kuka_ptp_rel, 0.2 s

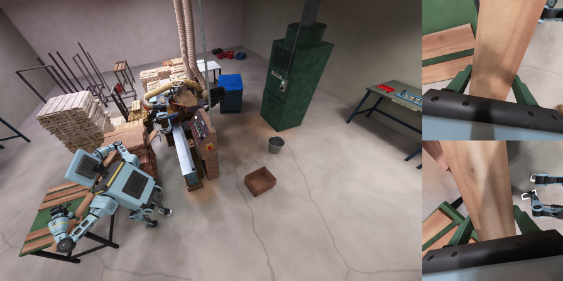R joints 127 45 -78 112 99 -103 -22, 470 -197 178, -1 0 -100, -100 -1 1, 76. L joints 122 79 -69 128 -77 106 -38, 377 362 182, 0 0 -100, -100 -1 0, 76. Torso joints 317. Base. Camera -1096 675 1660, 15 -68 -71, -99 -13 -8

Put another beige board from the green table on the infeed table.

R: PTP_REL {A1 0.06, A2 -0.27, A3 -0.08, A4 -0.07, A5 -0.14, A6 -0.07, A7 0.17}
R: GRIP(65.8)
L: PTP_REL {A1 -0.12, A2 0.08, A3 -0.07, A4 -0.21, A5 -0.12, A6 -0.10, A7 -0.31}
L: GRIP(65.7)
SET_base({forward -56.9, left 9.7, turn_left -7.06})
